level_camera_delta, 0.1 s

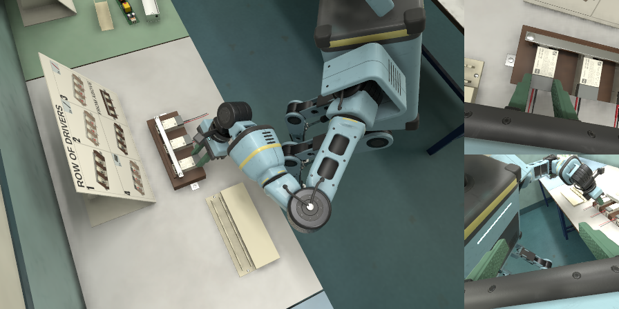R 153 657 901, 27 35 -89, -96 10 -26, 110. L -21 944 435, -45 87 -21, -42 1 91, 32. Base. Camera 1005, 8 90 43, 100 -9 0

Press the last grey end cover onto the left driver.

R499500500 L500497500500500500491 B500500500
